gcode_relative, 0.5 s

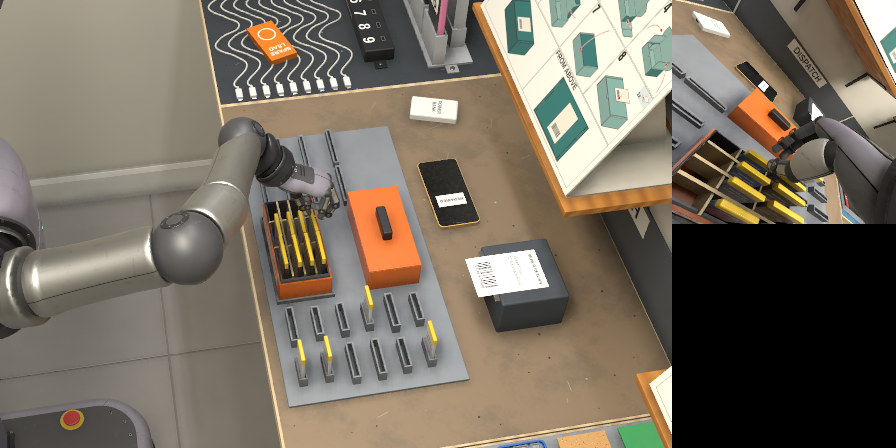R 540 47 112, 6 0 -100, 99 -15 6, 9, tips 12 30 105, 18 52 107, 3 51 105, -9 32 49. Base. Camera 309 -1100 1433, 15 64 -76, 98 -20 3

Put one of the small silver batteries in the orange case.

G91 G1 X-28.8 Y-109.7 Z0.4 A0.0 B1.5 C4.1 S10.0
M100 (index) 0.0 3.2 0.0
